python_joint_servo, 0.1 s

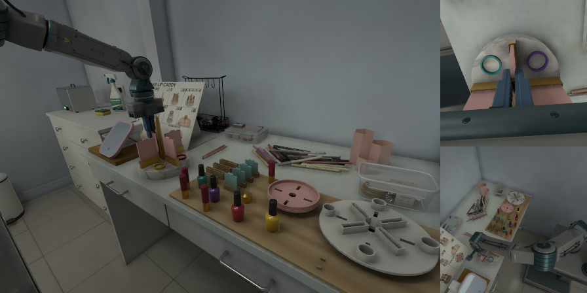R joints -61 66 -59 80 58 67 90, 594 291 117, 0 0 -100, 100 -10 0, 4. Torso joints 512. Base. Camera 177 -368 349, 72 59 -37, 61 -79 -7
arm.servo_j([-1.059, 1.150, -1.030, 1.399, 1.019, 1.163, 1.564])
arm.gripper.move(0.004)
torso.move(0.512)
base.move(0.000, 0.000, 0.000)

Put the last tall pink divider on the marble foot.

arm.servo_j([-1.058, 1.153, -1.026, 1.399, 1.022, 1.158, 1.563])
arm.gripper.move(0.000)
